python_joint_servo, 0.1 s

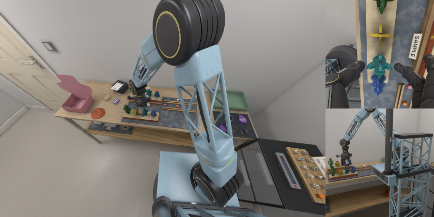R joints -37 30 5 114 -5 36 49, 512 393 935, 1 1 -100, 100 -7 1, 71, tips 0 -48 176, 30 108 169, 0 46 178, -30 106 170. Torso joints 508. Camera 13 209 1650, 59 4 -81, 7 -100 0
arm.servo_j([-0.640, 0.527, 0.094, 1.983, -0.084, 0.623, 0.857])
arm.gripper.move(0.071)
arm.move_thumb(0.000, -0.048, 0.176)
arm.move_index(0.030, 0.108, 0.169)
arm.move_middle(0.000, 0.046, 0.178)
arm.move_ring(-0.030, 0.106, 0.170)
torso.move(0.508)

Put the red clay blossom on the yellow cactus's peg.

arm.servo_j([-0.640, 0.521, 0.095, 1.982, -0.083, 0.630, 0.856])
arm.gripper.move(0.074)
arm.move_thumb(0.000, -0.050, 0.176)
arm.move_index(0.030, 0.121, 0.161)
arm.move_middle(0.000, 0.047, 0.178)
arm.move_ring(-0.030, 0.122, 0.159)
